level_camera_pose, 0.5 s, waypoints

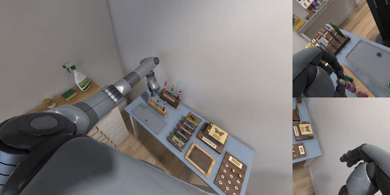R 708 197 -139, 1 96 -28, 13 28 95, 96, tips 17 -13 122, 29 106 123, 6 107 125, -18 107 121. L 45 602 492, 1 100 1, -54 0 84, 1, tips 17 -33 107, 25 -56 109, 6 -45 64, -14 -43 57. Base. Head 22 53. Camera 1559, 0 80 60, 100 0 0
R677549215501596472513528595096t500500500i500500500m500500500r500500500 L511650373501600501446500584001t500500500i500500500m500500500r500500500 B500500500 E500500

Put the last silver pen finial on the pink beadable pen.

L511651374500600501422500563005t500503500i500497500
